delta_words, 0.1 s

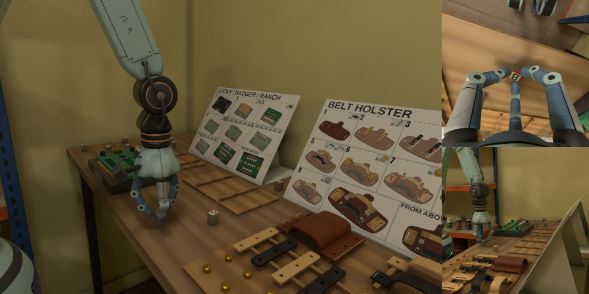R -127 300 539, -1 100 0, -41 -1 91, 23, tips 0 -19 147, 17 10 147, -17 10 147. Base. Camera 337, 1 27 96, 100 -3 0

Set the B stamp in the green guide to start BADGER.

R left 1 down 7 near 1 ccw 1 close 8t500505500i495497500m503498500
